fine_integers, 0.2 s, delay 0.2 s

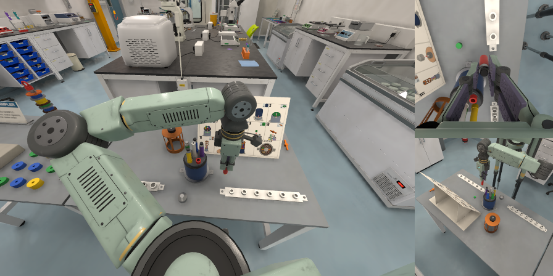R 492 -155 172, 1 -1 -100, -92 39 -1, 16. Base. Camera 235 -20 580, 68 -17 -71, -24 -97 0
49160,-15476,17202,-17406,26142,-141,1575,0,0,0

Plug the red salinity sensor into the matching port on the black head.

54389,-8579,22607,-16373,26771,-26,3,-6,12,0
